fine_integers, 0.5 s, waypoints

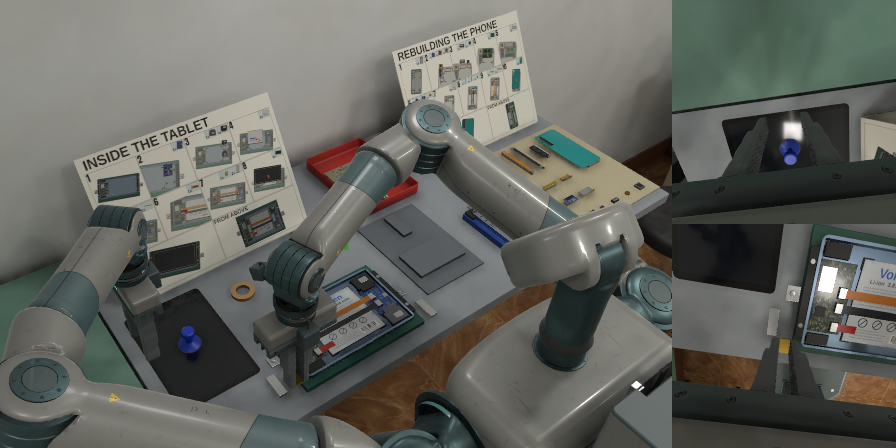R 384 189 46, 0 0 -100, 1 -100 0, 15. L 581 374 70, 0 0 -100, 100 0 0, 50. Camera -208 574 1022, 59 -46 -66, -59 -81 3
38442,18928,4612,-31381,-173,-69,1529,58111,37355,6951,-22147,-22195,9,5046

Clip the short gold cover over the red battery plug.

42119,11614,3611,-31448,-25,31,11,58132,37288,6960,-22150,-22184,-15,5046
